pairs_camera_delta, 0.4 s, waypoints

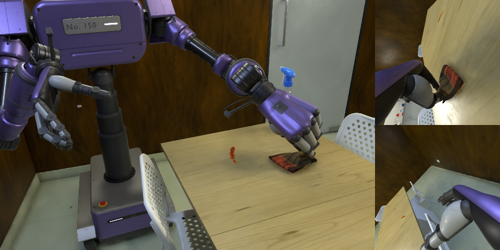R -319 -33 869, 89 43 -14, -42 69 -59, 168, tips 26 -19 216, 37 182 218, 7 183 219, -22 184 213, -49 181 180. L 418 95 971, 62 64 46, -31 -34 89, 0, tips 25 -68 216, 28 -98 218, 11 -78 109, -18 -75 98, -39 -73 89. Camera 1272, -6 -92 -40

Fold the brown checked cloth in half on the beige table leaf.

R: position x=+0 y=+0 z=+0 rotation rx=+0.0 ry=+0.0 rz=+0.0 thumb thumb_x=+0 thumb_y=+0 thumb_z=+0 index index_x=+0 index_y=+0 index_z=+0 middle middle_x=+0 middle_y=+0 middle_z=+0 ring ring_x=+0 ring_y=+0 ring_z=+0 little little_x=+0 little_y=+0 little_z=+0 | L: position x=+19 y=-3 z=+5 rotation rx=-0.2 ry=+0.1 rz=-0.1 thumb thumb_x=+4 thumb_y=-29 thumb_z=-11 index index_x=+5 index_y=+29 index_z=-12 middle middle_x=+0 middle_y=+0 middle_z=+0 ring ring_x=+0 ring_y=-1 ring_z=+0 little little_x=+1 little_y=+0 little_z=+0
